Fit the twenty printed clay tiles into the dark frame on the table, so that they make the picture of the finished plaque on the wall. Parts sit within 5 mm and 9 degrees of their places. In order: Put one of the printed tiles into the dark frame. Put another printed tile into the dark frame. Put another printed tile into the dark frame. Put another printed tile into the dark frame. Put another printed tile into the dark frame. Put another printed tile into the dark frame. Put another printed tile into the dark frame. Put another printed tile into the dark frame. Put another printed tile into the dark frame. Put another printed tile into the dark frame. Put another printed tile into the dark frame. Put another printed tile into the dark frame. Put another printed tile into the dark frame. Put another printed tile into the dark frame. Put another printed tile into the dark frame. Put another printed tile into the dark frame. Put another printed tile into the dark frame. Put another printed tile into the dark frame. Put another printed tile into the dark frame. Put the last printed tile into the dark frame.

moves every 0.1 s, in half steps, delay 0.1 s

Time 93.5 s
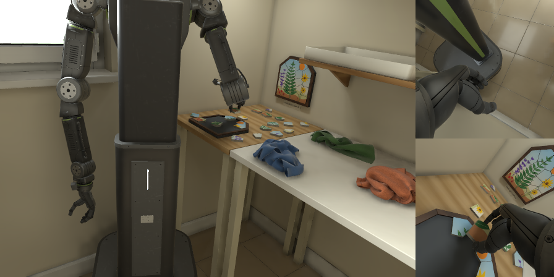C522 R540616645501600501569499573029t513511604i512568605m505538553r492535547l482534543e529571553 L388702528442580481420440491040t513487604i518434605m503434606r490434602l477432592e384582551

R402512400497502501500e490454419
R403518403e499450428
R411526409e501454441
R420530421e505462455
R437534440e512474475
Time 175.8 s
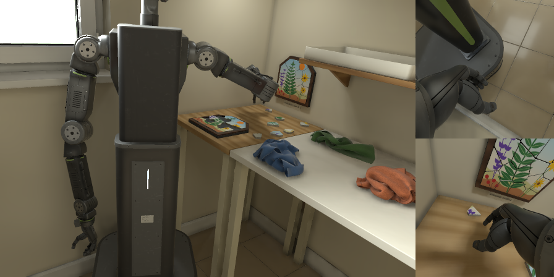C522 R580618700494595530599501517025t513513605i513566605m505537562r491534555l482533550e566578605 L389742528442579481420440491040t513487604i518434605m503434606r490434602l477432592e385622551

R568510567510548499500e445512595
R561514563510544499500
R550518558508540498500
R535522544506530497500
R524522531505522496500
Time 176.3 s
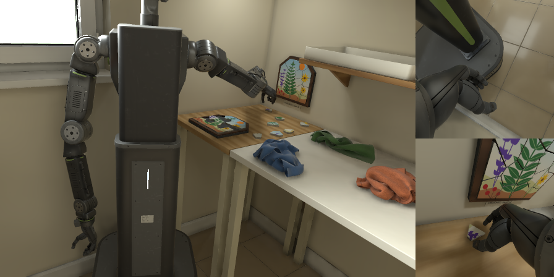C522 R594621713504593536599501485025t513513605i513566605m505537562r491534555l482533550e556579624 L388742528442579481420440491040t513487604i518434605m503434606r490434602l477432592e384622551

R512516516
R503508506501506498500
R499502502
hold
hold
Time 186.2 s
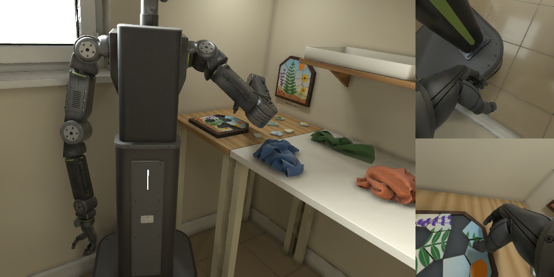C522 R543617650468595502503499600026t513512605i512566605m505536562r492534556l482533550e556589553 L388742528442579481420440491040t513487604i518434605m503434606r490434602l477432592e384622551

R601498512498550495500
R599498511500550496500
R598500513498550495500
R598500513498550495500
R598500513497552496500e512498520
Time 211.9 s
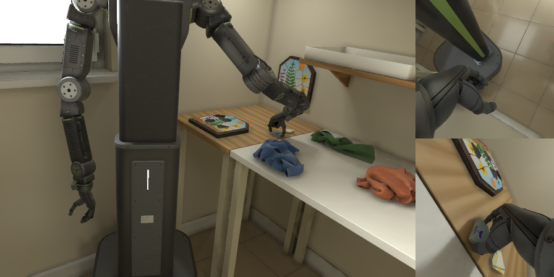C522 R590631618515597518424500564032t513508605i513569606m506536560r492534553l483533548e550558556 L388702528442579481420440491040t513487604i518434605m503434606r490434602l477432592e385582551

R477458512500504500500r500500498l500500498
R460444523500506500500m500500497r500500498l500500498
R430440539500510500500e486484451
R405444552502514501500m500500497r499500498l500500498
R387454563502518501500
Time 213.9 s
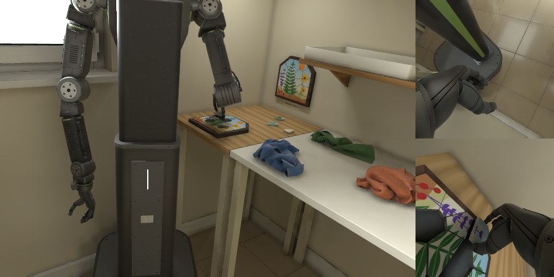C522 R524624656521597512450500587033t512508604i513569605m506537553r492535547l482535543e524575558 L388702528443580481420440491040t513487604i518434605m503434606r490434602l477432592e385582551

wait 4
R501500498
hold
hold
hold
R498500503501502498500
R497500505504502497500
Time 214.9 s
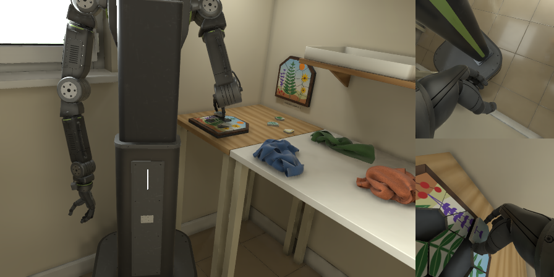C522 R524624655521597512450500587033t512508604i513569605m506537553r492535547l482535543e524575558 L388702528442580481420440491040t513487604i518434605m503434606r490434602l477432592e385582551

R497504505
R498508503
R499512502
R498512499
R500510496
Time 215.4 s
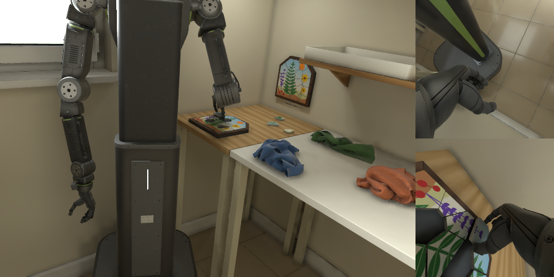C522 R524625656522597513451499587033t512508604i513569605m506537553r492535547l482535543e523575558 L388702528442580481420440491040t513487604i518434605m503434606r490434602l477432592e385582551

R501508494
hold
R499504497
hold
R499502502t501507500i500493500r500501500
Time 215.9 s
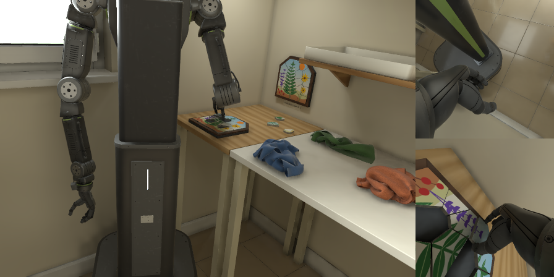C522 R524627655522597513451499587033t512508604i513569605m506537553r492535547l482535543e523575557 L388702528442580481420440491040t513487604i518434605m503434606r490434602l477432592e385582551

Rt500502500i500498500
Rt500499500i500501500r500499500
Rt500499500i500501500r500499500
Rt500498500i500502500
hold
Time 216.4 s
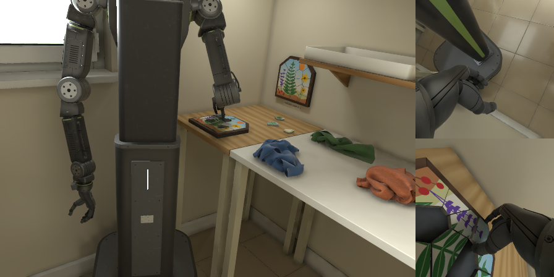C522 R524627656522597513451499587035t513506604i513571605m506537553r492535547l482535543e523575558 L388702528442580481420440491040t513487604i518434605m503434606r490434602l477432592e385582551

R500498500i500502500
R504488497500502500500m500499505r500499502l501498502
R511474497500506500500t500501500r500499505l500498505
R528464490500516500500m500500505r500500504l500499503e515490485
R546460487500526500500t500503500i500497500m500500506r500500506l500500505e517486482
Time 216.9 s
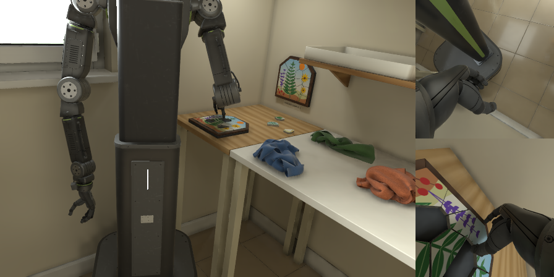C522 R524626655522597513452499588037t513505604i513573605m506536555r492534549l482534544e523575557 L388702528442580481420440491040t513487604i518434605m503434606r490434602l477432592e385582551

R569462479500536500500t500503500r500500504
R588466473497542501500t500508500i500492500m500500501r500500501l501500501
R605474467497546501500t500501500i500499500m500500501r500500501l500500501e507488479
R618480465497546501500t500499500e515486481
R626486462500542500500t500498500l500500501
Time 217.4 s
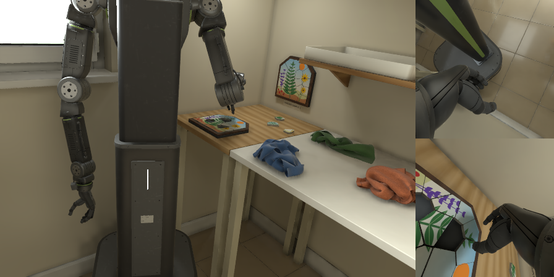C522 R537618651524597508472499596028t513511604i513567605m506536561r492534555l482533549e525572553 L388702528442580481420440491040t513487604i518434605m503434606r490434602l477432592e385582551

R631492461500538500500
R632496459500528500500
R633500457498520499500
R633504457
R633508457
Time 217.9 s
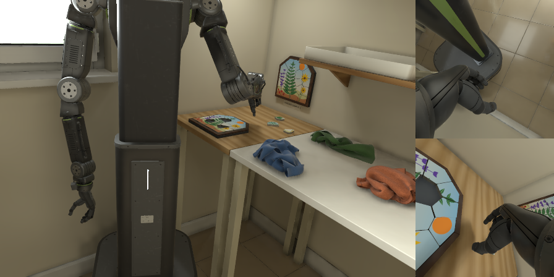C522 R563616643523597501498500600031t513509604i513569605m506536562r492534556l482533550e532568550 L388702528442580481420440491040t513487604i518434605m503434606r490434602l477432592e385582551

R632512459e562460504
R630514460
R621516464
R607518468
R581520474
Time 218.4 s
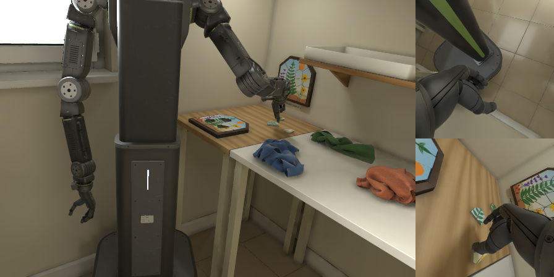C522 R594619633523597499501500600031t513509604i513569605m506536562r492534556l482533550e545559551 L388702528442579481420440491040t513487604i518434605m503434606r490434602l477432592e385582551

R556520481
R531514490
hold
R503502499
hold
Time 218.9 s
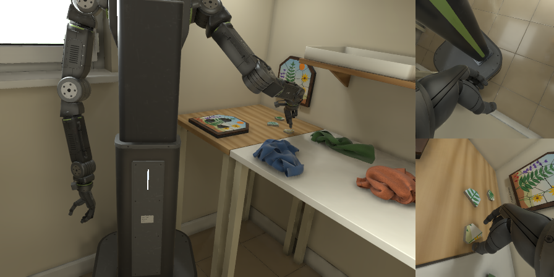C522 R606623630524597499501500600031t513509604i513569605m506536562r492534556l482533550e550557555 L389702528442579481420440491040t513487604i518434605m503434606r490434602l477432592e385582551

hold
hold
hold
R497498501
R495498502
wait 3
R499512502
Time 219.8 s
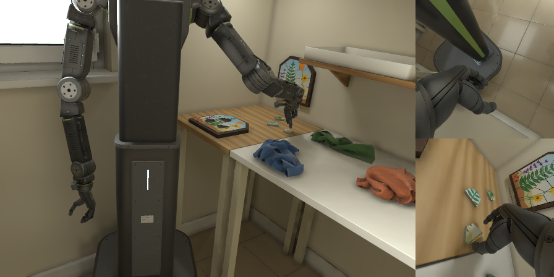C522 R606623630524597499501500600031t513509604i513569605m506536562r492534556l482533550e550557555 L388702528442579481420440491040t513487604i518434605m503434606r490434602l477432592e385582551

R499526502
R499534502
R499536502
R497528501
R498522499501500498500
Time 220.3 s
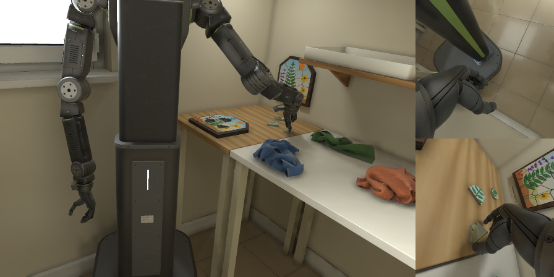C522 R606629630524597499501500600031t513509604i513569605m506536562r492534556l482533550e549559557 L388702528442579481420440491040t513487604i518434605m503434606r490434602l477432592e385582551

hold
hold
R497500501
Rt500503500i500497500
Rt500506500i500495500
Ri500495500
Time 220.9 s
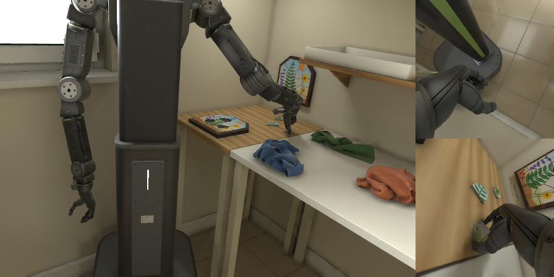C522 R606631630525597500501500600029t513510604i513568605m506536562r492534556l482533550e548561559 L388702528442579481420440491040t513487604i518434605m503434606r490434602l477432592e385582551

Rt500501500i500499500
Rt500504500i500495500m500500499r500500499
Rt500509499i501490499m500500497r500500497l500500498
R497496501l501500498
R497488501t501511499i501490499m500500497r500500497l501500498
R491476500m500500497l501500498
R477460496500504500500r500500498l500500498
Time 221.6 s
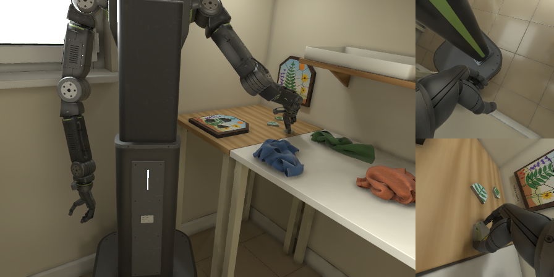C522 R606631630525597500501500600026t513512605i513565606m506536559r492534553l483533548e548560558 L388702528442579481420440491040t513487604i518434605m503434606r490434602l477432592e385582551

R456448494500508500500m500500497r500500498l500500498
R426444489500512500500
R400446486500516500500m500500497r500500498l500500498e437512433
R382454482500520500500e411526437
R373464482502522501500e394536448
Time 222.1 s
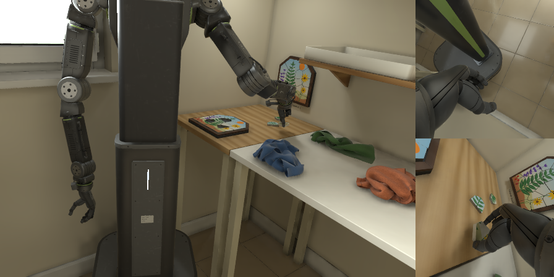C522 R598622629525597498506500600025t513513605i513566606m506536555r492534550l482533546e543559548 L388702528442579481420440491040t513487604i518434605m503434606r490434602l477432592e385582551

R370474483502522501500m500501499r499501499l500501499e394530452
R368482482500522500500e398520457
R367490481499524502500e406510459
R364496482499524502500m500501499r500501499l500501499e408504463
R364500482501524503500e415496464
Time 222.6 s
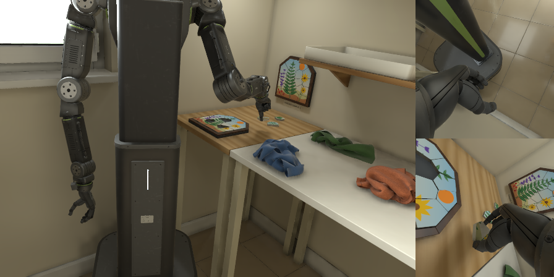C522 R569616624524597494523500597026t513513605i513566606m506537553r491534548l482534544e522565538 L388702528442580481420440491040t513487604i518434605m503434606r490434602l477432592e385582551

R366504483500522500500e420492467
R366510483500522500500e425488470
R370516483500522500500e429488476
R381522484501520503500e437488481
R396526486501518503500e449490488
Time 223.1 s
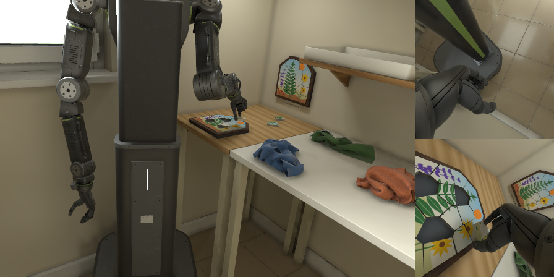C522 R541617620523597491539500592026t513513605i512566606m506538552r492535547l482535543e504563531 L388702528443580481420440491040t513487604i518434605m503434606r490434602l477432592e384582551

R422532491499512502500e472494493
R448532494500508500500e492498498
R471524498e504500500
Rt500509498r500501499e507500499
R496504500499500502500
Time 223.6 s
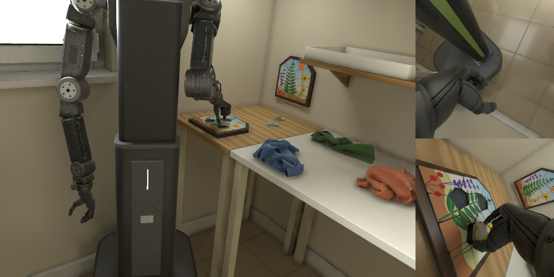C522 R525623618522597489547499588026t513513605i512566606m506538552r492535547l482535543e498562530 L388702528443580481420440491040t513487604i518434605m503434606r490434602l477432592e384582551

hold
hold
R502500501
R502502501
R504504500499498497500e512500500
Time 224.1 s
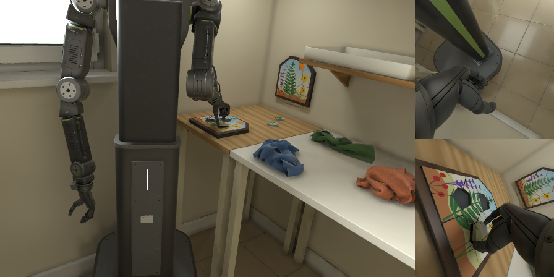C522 R524624618521597489547500588026t513513604i513566606m506538552r492536547l482535543e499562530 L388702528443580481420440491040t513487604i518434605m503434606r490434602l477432592e384582551

R504508500497498496500e520500502
R503510499e525500500
R502510501e526500503
R499510502e524500502
R499508502e527498501
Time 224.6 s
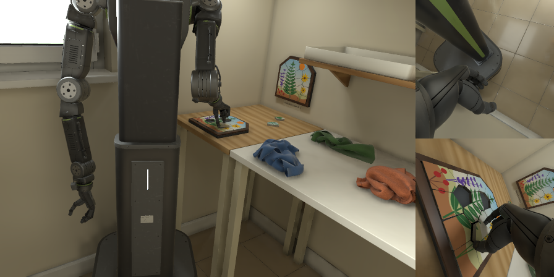C522 R525625618523597488547500588026t513513604i513566606m506538552r492536547l482535543e502562530 L388702528442580481420440491040t513487604i518434605m503434606r490434602l477432592e385582551

Re525498500
Rt500505500i501495500
Rt500501500i501500500
Rt500499500i500501500
Rt500499500i500502500
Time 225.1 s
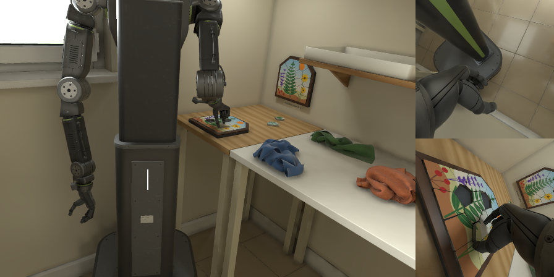C522 R525626618523597488547500588028t513512604i513566606m506538552r492536547l482535543e506562530 L388702528442580481420440491040t513487604i518434605m503434606r490434602l477432592e385582551

Rt500498500i500502500
hold
R503494502i500502500e519498499
R509482505502498501500e541492500
R524468514503496504500m500499502r500500501l500500501e580486503
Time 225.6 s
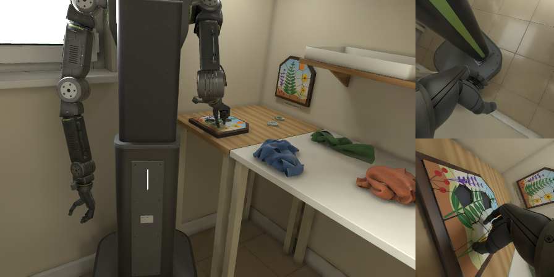C522 R525626618523597488547500588031t513510604i513569606m506538552r492536547l482535543e507562530 L388702528443580481420440491040t513487604i518434605m503434606r490434602l477432592e385582551

R546458523504494509500m500499506r500497503l501498502e616476514
R573458538504492514500m500499507r500498505l500498504e635468525
R599462553506488517500m500499506r500499503l500499503e643458536
R616470562509486521500m500500504r500500502e641450546
R625478567511486522500r500501503l500500501e637440553
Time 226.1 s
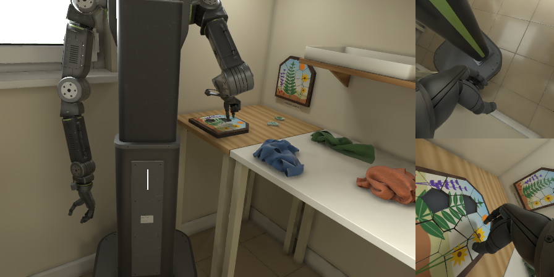C522 R538618624516598492542500591030t513510604i513569606m506536560r492534551l482533546e529557533 L388702528442580481420440491040t513487604i518434605m503434606r490434602l477432592e385582551

R622484568511486522500l500500501e626436558
R614492563509488521500m500500501r500500503l501500501e606438561
R596498553508490518500l501500501e574458552
R573502541507492513500l500500501e547474542
R547504526504496509500l500500501e527486529
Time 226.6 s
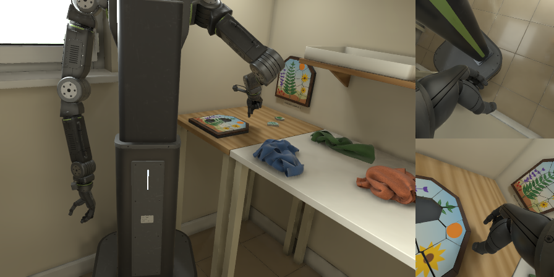C522 R561617637501600499533501595030t513510604i513569606m506537562r492534555l482533548e554545545 L389702528442579481420440491040t513487604i518434605m503434606r490434602l477432592e385582551

R524502514503498504500l500500502
hold
hold
hold
hold
Re483520493
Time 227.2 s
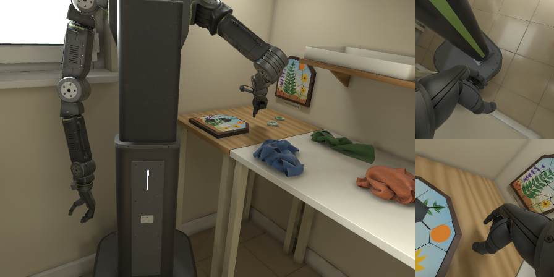C522 R566617640498600501531500595030t513510604i513569606m506537562r492534555l482533550e558543549 L388702528442579481420440491040t513487604i518434605m503434606r490434602l477432592e385582551

Re451554484
Re418586482
Re394606489
Re378612505
Re369610526
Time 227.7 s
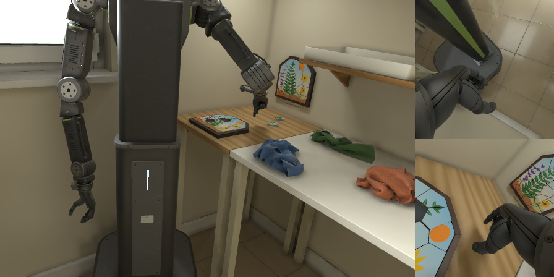C522 R566617640498600501531500595030t513510604i513569606m506537562r492534555l482533550e547554546 L389702528442580481420440491040t513487604i518434605m503434606r490434602l477432592e385582551

Re365604546
R497502501e365596567
Re368584585
Re399558574
hold
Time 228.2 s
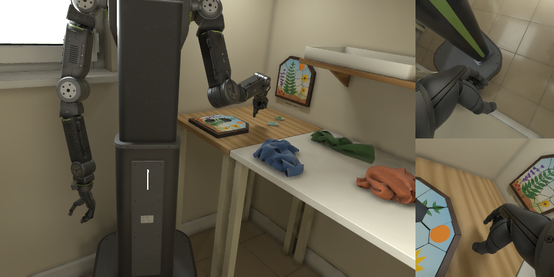C522 R566617640498600502531499595030t513510604i513569606m506537562r492534555l482533550e520576556 L388702528442580481420440491040t513487604i518434605m503434606r490434602l477432592e384582551

R498500499
hold
hold
hold
R511496509e521496500
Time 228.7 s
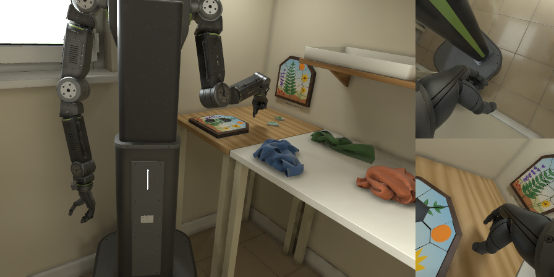C522 R566617640498600501531500595030t513510604i513569606m506537562r492534555l482533550e513579561 L388702528442580481420440491040t513487604i518434605m503434606r490434602l477432592e385582551

R525492516e547488498
R549494527e579478503
R571500537e593476517
R590508548502496508500e601474545
R601514554504490514500e601472570
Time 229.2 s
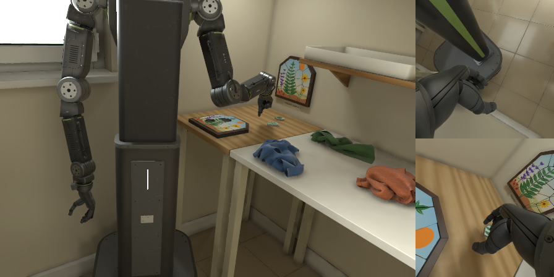C522 R574617644498600500531500595030t513510604i513569606m506537562r492534555l482533550e523577562 L388702528442580481420440491040t513487604i518434605m503434606r490434602l477432592e385582551

R594518552506486522500
R581522543507486524500
R557524529507488520500
R538522519506492515500
R517516510504494509500
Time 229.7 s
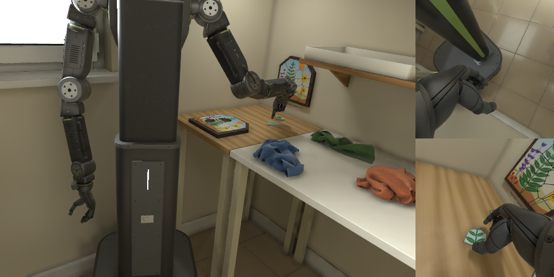C522 R591622653482598503522501598030t513510604i513569606m506537562r492534555l482533550e542570577 L388702528442579481420440491040t513487604i518434605m503434606r490434602l477432592e385582551

hold
hold
hold
hold
R498512499
R499526497499500497500
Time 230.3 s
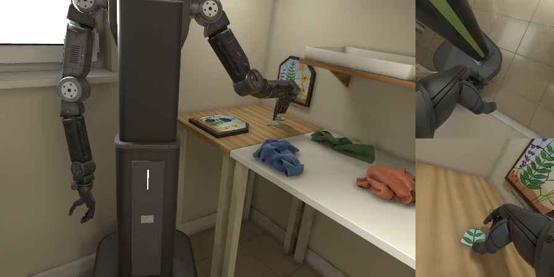C522 R593623654479598504520500598030t513510604i513569606m506537562r492534555l482533550e544569581 L388702528442579481420440491040t513487604i518434605m503434606r490434602l477432592e385582551

R499536497
R497536498
R498530499
R498520499
R500510500
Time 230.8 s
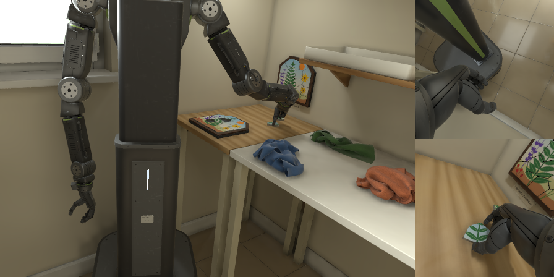C522 R593630654480598504520500598030t513510604i513569606m506537562r492534555l482533550e544569584 L388702528442579481420440491040t513487604i518434605m503434606r490434602l477432592e385582551

R498504499
hold
Rt500503500i500498499
Rt500505500i500496499
Rt500505500i500495500
Rt500500501i500500501
Rt500504500i500495500
Rt501509499i501491499m500500497r500500497l500500498
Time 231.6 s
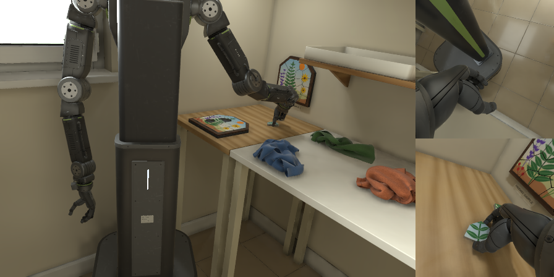C522 R593631654480598504520500598027t513512605i512567606m506537562r492534555l482533550e544569584 L388702528442579481420440491040t513487604i518434605m503434606r490434602l477432592e385582551

Rl501500498
Rt500510499i501490499m500500497l501500498e521486482
Rm500500497r500500498l501500498e541468468
Rr500500498e558452461
R498498499m500500497r500500498l500500498e562442466
Re564436476
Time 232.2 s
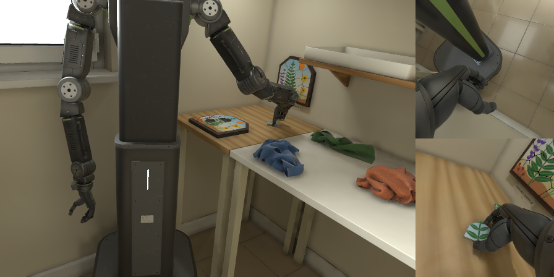C522 R593631654481598504520500598025t512513605i512566605m506537558r492534552l483533547e549565580 L388702528442579481420440491040t513487604i518434605m503434606r490434602l477432592e385582551

Rm500500498r500500498l500500498e562432487
R497496498m500500498r500500498e552438492
R497486498502502501500
R491470495502506501500
R478450495500512500500m500501499r499501499l500501499
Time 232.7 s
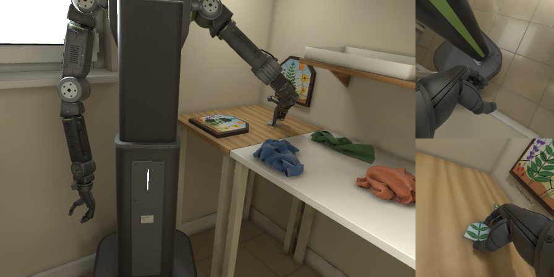C522 R592631654481598504520500598025t512513605i512566605m506537554r492534549l482533544e560553577 L389702528442579481420440491040t513487604i518434605m503434606r490434602l477432592e385582551

R457442490500522500500
R430442486499532502500e525436434
R407450483501538503500e487486420
R400460483503544504500t501510499r500501499l500501499
R403466485504548500500
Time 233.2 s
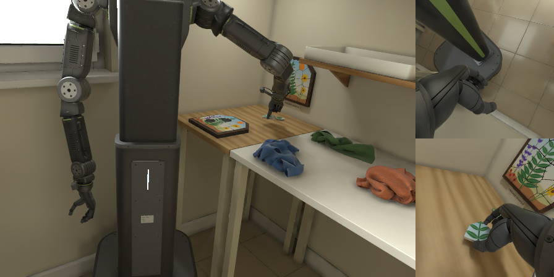C522 R583621652481598506536501593026t512513605i512566605m506538553r491535548l482534544e565542565 L389702528442579481420440491040t513487604i518434605m503434606r490434602l477432592e385582551

R406476484503552499500
R408484485501552498500
R406492484500550500500
R404496483500550500500
R402502482500550500500e373572489
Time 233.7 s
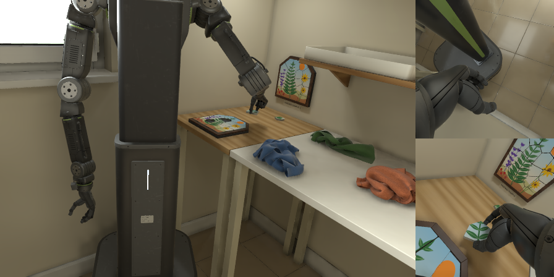C522 R563616648485598513566500575026t512513605i512566605m506538553r491535547l482535543e544561551 L388702528442580481420440491040t513487604i518434605m503434606r490434602l477432592e385582551

R401508484500550500500e390556496
R401514484500548500500e413540500
R405518486500546500500e435528503
R412522485500542500500e453520506
R426526489500536500500e466516508
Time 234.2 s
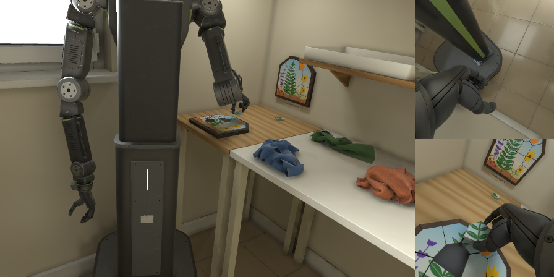C522 R545617645490598518586499551026t512513605i512566605m506538553r491535547l482535543e522572550 L388702528443580481420440491040t513487604i518434605m503434606r490434602l477432592e385582551

R446532490500528500500e470512509
R464532494500518500500
R481522497
R492510498499504502500
hold
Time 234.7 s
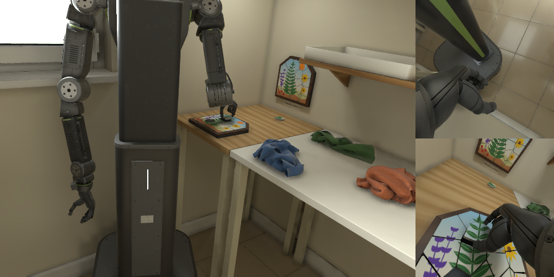C522 R533624643495598520595499530026t512513605i512566605m506538553r491535547l482535543e515575551 L388702528442580481420440491040t513487604i518434605m503434606r490434602l477432592e385582551

hold
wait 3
R500502500
R503502499
hold
hold
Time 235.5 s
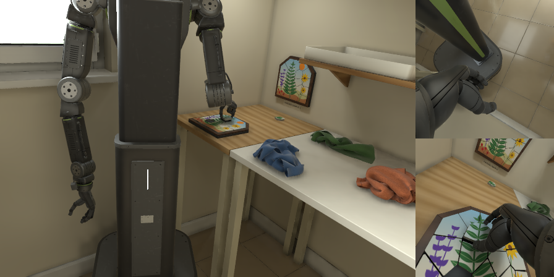C522 R532624643494598520595500530026t512513605i512566605m506538553r491535547l482535543e515575551 L388702528442580481420440491040t513487604i518434605m503434606r490434602l477432592e385582551

hold
R498502499
R497504498
R497506498
R498508499
R500508500
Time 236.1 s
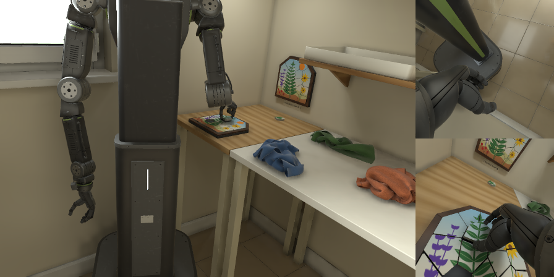C522 R532625643494598520595500530026t512513605i512566605m506538553r491535547l482535543e515575551 L388702528442580481420440491040t513487604i518434605m503434606r490434602l477432592e385582551

R500506500
R500504500
Rt501507499i501493499r500501500
Rt500502500i500498500r500501500
Rt500499500i500501500r500499500
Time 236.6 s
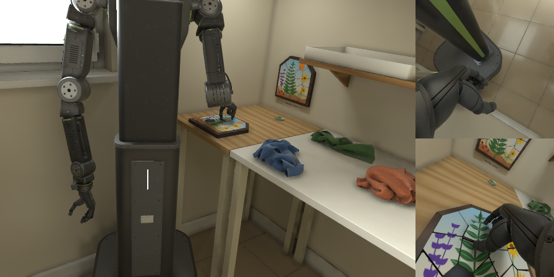C522 R532626643494598520595500530026t513513605i513566605m506538553r491536547l482535543e515575551 L388702528442580481420440491040t513487604i518434605m503434606r490434602l477432592e385582551

Rt500499500i500501500r500499500
Rt500498500i500501500
Rt500497500i500502500
R499498502
R503488504i500501500
